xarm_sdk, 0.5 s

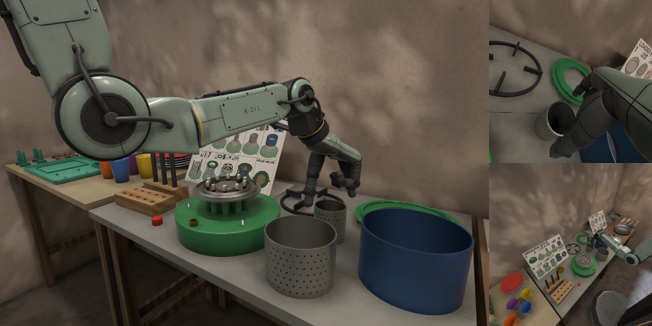R 623 -80 112, 0 0 -100, 93 -37 0, 75, tips 19 -8 148, 19 119 150, 8 53 89, -13 49 80. Base. Camera 51 -386 357, 67 70 -25, 72 -69 -3
arm.set_servo_cartesian([623.3, -79.6, 111.8, -179.9, 0.2, 68.5])
arm.set_gripper_position(550)
arm.move_thumb(19.2, -7.6, 148.4)
arm.move_index(19.1, 119.4, 149.9)
arm.move_middle(8.2, 52.8, 89.4)
arm.move_ring(-13.5, 48.5, 79.6)
base.move(0.0, 0.0, 0.0)

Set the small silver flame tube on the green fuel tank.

arm.set_servo_cartesian([623.0, -78.3, 82.1, -179.8, -0.1, 68.4])
arm.set_gripper_position(462)
arm.move_thumb(19.2, 2.2, 148.5)
arm.move_index(19.2, 110.7, 150.0)
arm.move_middle(8.2, 52.8, 89.5)
arm.move_ring(-13.4, 48.0, 79.1)
